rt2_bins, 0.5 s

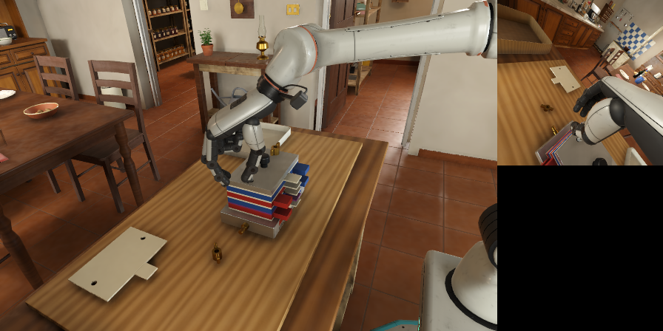R 612 126 185, 1 1 -100, 89 45 1, 23, tips 22 45 175, 34 90 178, 9 89 177, -14 57 92, -30 56 83. Base. Camera 302 627 566, 41 -75 -52, -89 -46 -5

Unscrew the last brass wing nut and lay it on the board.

0 122 42 147 128 128 121 201 128 125 129 128 129 129 128 130 129 128 128 129 128 128 129 128 128 128
